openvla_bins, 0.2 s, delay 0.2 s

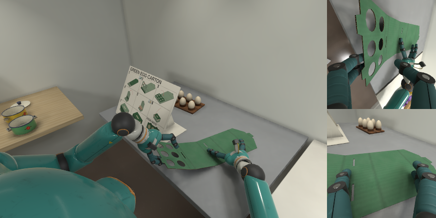R 280 171 863, -6 -20 98, 98 -22 2, 126, tips 0 -75 146, 12 74 147, -12 74 147. L 20 164 725, 60 51 62, 69 -72 -8, 55, tips 0 36 146, 12 -35 147, -12 -35 147. Base. Camera 644, -6 -84 -54

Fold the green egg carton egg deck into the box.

128 128 128 128 128 128 255 128 128 128 128 128 128 128 128 128 147 98 121 129 129 127 110 128 128 128 128 128 128 128 128 128 128 128 128
